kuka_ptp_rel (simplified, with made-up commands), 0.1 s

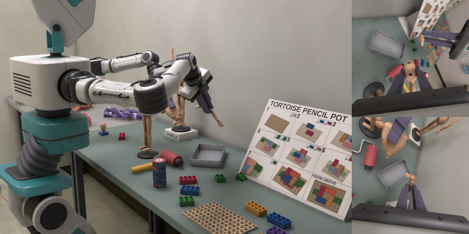R joints 96 85 -82 117 -95 63 -57, 514 -363 241, 63 18 -76, 77 -4 63, 14. L joints 88 1 -77 71 107 -65 40, 450 -217 227, -12 -67 -73, -40 -64 65, 37. Torso joints 300. Base. Camera -543 -1381 576, 64 73 -24, 75 -66 -1

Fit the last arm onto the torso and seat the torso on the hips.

R: PTP_REL {A1 2.73, A2 -1.51, A3 -3.46, A4 1.26, A5 -1.14, A6 -2.25, A7 2.71}
R: GRIP(0.1)
L: PTP_REL {A1 -0.38, A2 -0.64, A3 0.93, A4 -0.64, A5 -0.75, A6 -0.97, A7 -0.18}
L: GRIP(0.0)
SET_torso({t1 -1.4})
